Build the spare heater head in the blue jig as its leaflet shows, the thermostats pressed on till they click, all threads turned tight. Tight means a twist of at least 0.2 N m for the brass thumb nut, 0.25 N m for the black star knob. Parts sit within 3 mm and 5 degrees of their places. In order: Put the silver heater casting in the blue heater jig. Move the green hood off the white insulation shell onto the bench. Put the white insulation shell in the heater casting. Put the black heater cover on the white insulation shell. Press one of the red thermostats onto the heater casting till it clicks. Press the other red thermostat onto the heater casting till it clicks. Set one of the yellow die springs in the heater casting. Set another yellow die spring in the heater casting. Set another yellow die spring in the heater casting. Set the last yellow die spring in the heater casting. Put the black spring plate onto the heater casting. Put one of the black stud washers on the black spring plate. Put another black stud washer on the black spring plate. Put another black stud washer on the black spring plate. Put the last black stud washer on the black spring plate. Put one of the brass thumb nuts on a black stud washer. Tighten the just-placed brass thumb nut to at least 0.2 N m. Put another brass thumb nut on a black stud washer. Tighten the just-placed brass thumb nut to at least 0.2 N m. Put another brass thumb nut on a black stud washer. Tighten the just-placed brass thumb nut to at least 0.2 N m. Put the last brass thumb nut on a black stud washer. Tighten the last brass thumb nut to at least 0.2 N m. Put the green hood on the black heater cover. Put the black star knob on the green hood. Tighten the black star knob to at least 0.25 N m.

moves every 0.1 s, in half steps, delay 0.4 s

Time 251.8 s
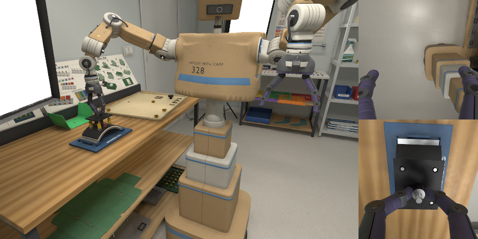C523 R399586486503600500590498456012t500486645i500515646e417488531 L581551397500600500409500542126t500575646i500426647e624472431

R502504501
R504500501
R504498501
hold
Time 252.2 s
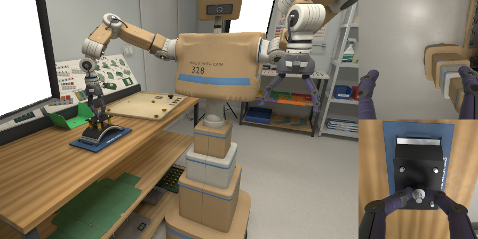C523 R399589486503600500590498456012t500486645i500515646e416489531 L581551397500600500409500542126t500575646i500426647e624472431

hold
R502494501
hold
hold
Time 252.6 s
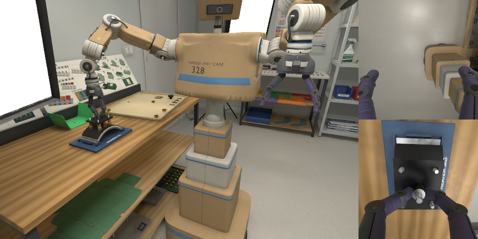C523 R399589486502600500590498456012t500486645i500515646e416489531 L581551397500600500409500542126t500575646i500426647e624472431

hold
R503496502t500520491i500468482
Rt500504499i500494498
Rt500498500i500501500
Rt500497500i500503500
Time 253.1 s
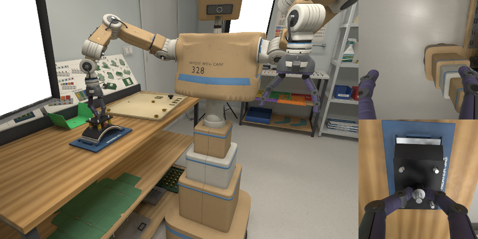C523 R399589486503600500590498456012t500486645i500515646e416489531 L581551397500600500409500542126t500575646i500426647e624472431

Rt500494500i500507500
Rt500493500i500507500
Rt500495500
Rt500498500i500502500
R502492501
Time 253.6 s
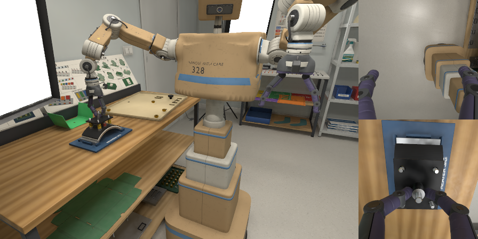C523 R399589486503600500590498456019t500482646i500517647e416489531 L581551397500600500409500542126t500575646i500426647e624472431

R502476501
R502462501
R502456501
R503462502
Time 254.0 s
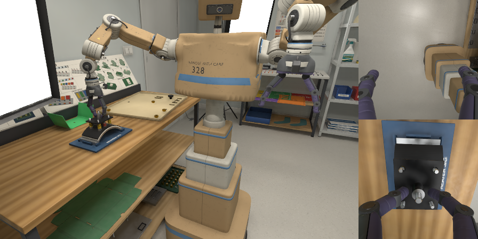C523 R399589486503600500590498456030t500476646i500523647e416489531 L581551397500600500409500542126t500575646i500426647e624472431

R502478501
hold
hold
hold
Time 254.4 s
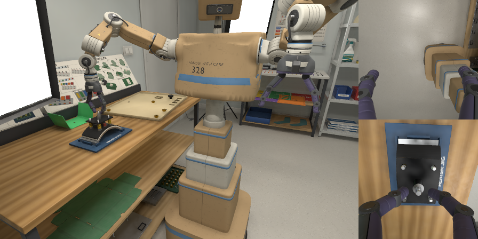C523 R399582486502600499590498456030t500476646i500523647e418485532 L581551397500600500409500542126t500575646i500426647e624472431

R503496502t500495502i500505501
Rt500480505i500520504
Rt500466504i500537503
Rt500460499i500543499
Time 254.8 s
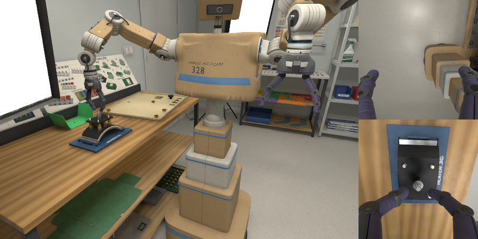C523 R399581486503600500590498456030t500476646i500523647e418485532 L581551397500600500409500542126t500575646i500426647e624472431

Rt500468496i500533496
Rt500480496
Rt500491497
hold
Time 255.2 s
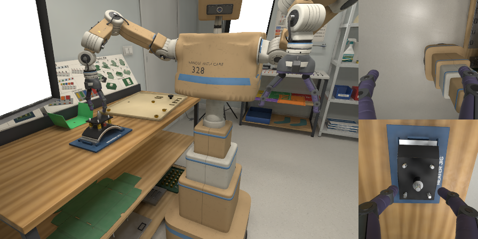C523 R399581486503600500590498456107t500438650i500562650e418485532 L581551397500600500409500542126t500575646i500426647e624472431

Rt500501499
R509484504500504500500t500501500
R521468506499510502500t500504500i500497499
R551462515500526503500t500513500i500489499
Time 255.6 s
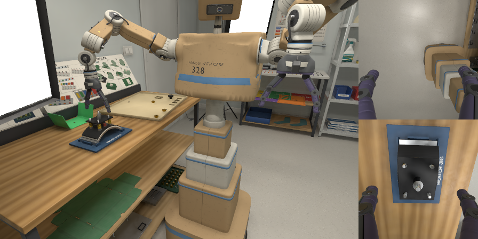C523 R399581486503600500590498456126t500425646i500573647e418485532 L581551397500600500409500542126t500575646i500426647e624472431

R581466525502542501500i500489500
R600476530502552501500t500511500i500489500
R604486530502556501500t500507500i500488500
R588494526502548501500t500505500i500488500
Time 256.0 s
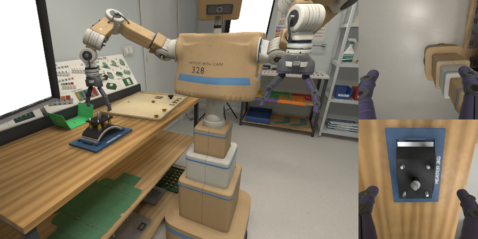C523 R404576487501600499586498448122t500430646i500569647e419482536 L581551397500600500409500542126t500575646i500426647e624472431

R564498521503536500500t500505500i500489500
R538498513501520498500t500505500i500488498
R515498506t500507500i500488494
Rt500508500i500488489
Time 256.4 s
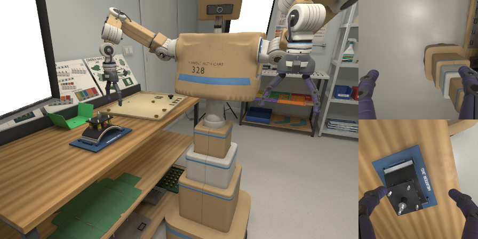C523 R425573493499600499559500419092t500443646i500552647e419480543 L582551397500600500409500542126t500575646i500426647e624472431

Rt500508499i500488486
Rt500508496i500489490
Rt500508492i500490494
Rt500509490i500490498
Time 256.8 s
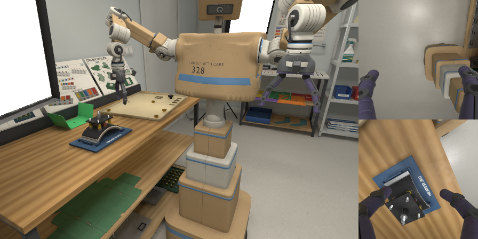C523 R428573494499600500554500416068t500452646i500537639e419480543 L581551397500600500409500542126t500575646i500426647e624472431

R502498501500502500500t500512488i500494499 B496500500
Rt500510491i500495500 B488500500
Rt500508495i500496500 B478500500
Rt500505498i500497500 B468500500
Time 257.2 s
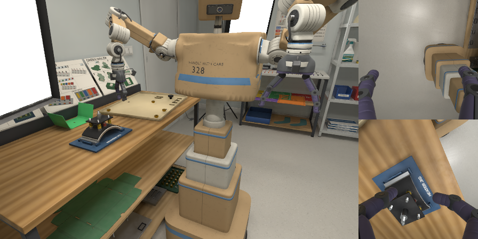C523 R428573494500600500555500416048t500461639i500526631e419480543 L581551397500600500409500542126t500575646i500426647e624472431

Rt500505500 B459501500
Rt500506500 B450501499
Rt500505499i500497498 B444500499
Rt500503500i500499500 B438500500
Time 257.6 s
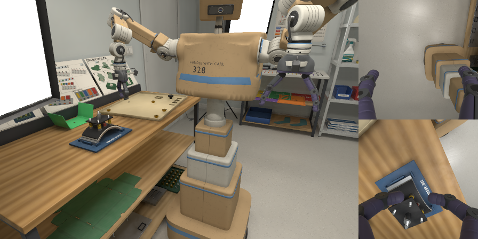C523 R431573501500600500554500416031t500473630i500520631e423480551 L585551404500600500409500542126t500575646i500426647e628472438

Rt500502499i500495498 B433501500
Rt500501501i500501501 B430501500
B428501499
Ri500503501 B427501499
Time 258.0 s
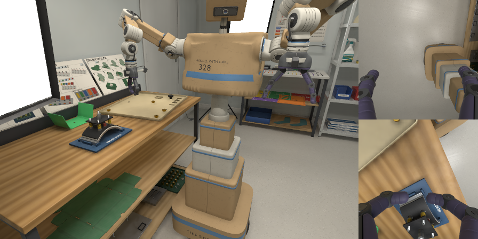C523 R441573522500600500554500416023t500479630i500519630e433480571 L595551424500600501410500543126t500575646i500426647e638472458

B427500499
B431500500
B435501500
B440501500
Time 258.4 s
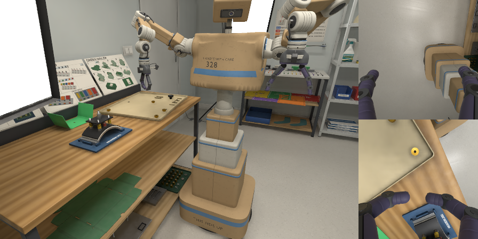C523 R456573552500600500554500416023t500480631i500519630e446480598 L609551454500600500410500543126t500575646i500426647e651472485

B446500500
B454500500
B463501499
B471501499
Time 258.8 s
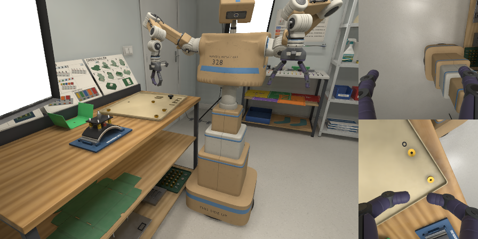C523 R467573576500600500554500416023t500480631i500520631e458480622 L621551478500600500410500543126t500575646i500426647e662472509

B480500500
B491500500
hold
hold
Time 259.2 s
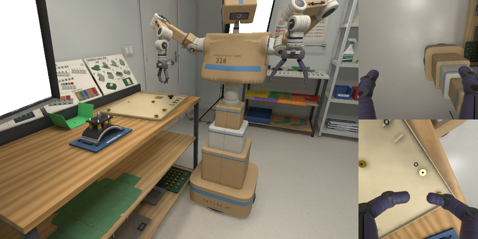C523 R473573588500600500553500415023t500480631i500520631e465480637 L626551490500600500410500543126t500575646i500426647e669472524

hold
hold
R504516505
R502540501
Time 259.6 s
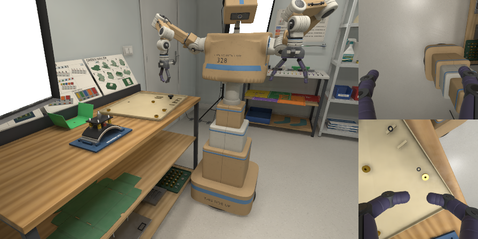C523 R474574590500600500553500415023t500480631i500520631e466480639 L627551492500600501410500543126t500575646i500426647e670472526

R500560500
R500570500
R500574503
R500574503
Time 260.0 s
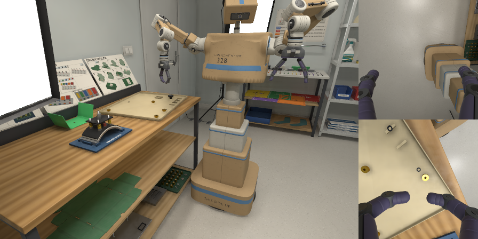C523 R474577590500600500553500415023t500480631i500520631e465482638 L628550493500600500410500543126t500575646i500426647e670472526

R502576501
R500574500
R500574500
R502572501
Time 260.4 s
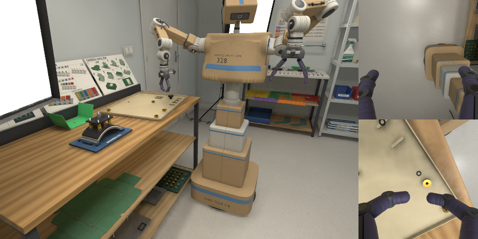C523 R474595590500600501553501415023t500480631i500520631e462489631 L627551492500600500410500543126t500575646i500426647e670472526

R502564501
R500556503
R500544503
R502530501
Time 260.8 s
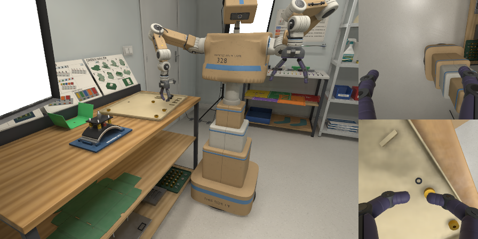C523 R474611590500600501553501415023t500480631i500520631e460498624 L627551492500600500410500543126t500575646i500426647e670472526

R502514501
R502502501
hold
hold
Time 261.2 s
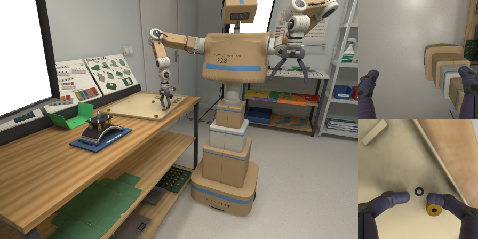C523 R474619590500600501553501415023t500480631i500520631e460505620 L627551492500600500410500543126t500575646i500426647e670472526

hold
hold
R502498501
R501500498e504496488
R501502498e505496486
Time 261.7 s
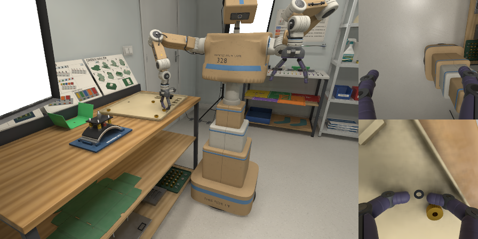C523 R474620590500600500553500415023t500480631i500520631e460505619 L627551492500600500410500543126t500575646i500426647e670472526

R500502500e505496486
Re505498486
R502500501
R502502501
R502498501
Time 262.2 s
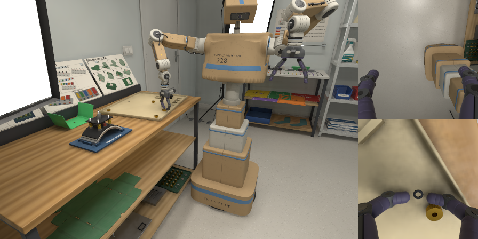C523 R473621589500600500553500415023t500480630i500520631e460505618 L627551492500600500410500543126t500575646i500426647e670472526

hold
hold
hold
Rt500499500
hold
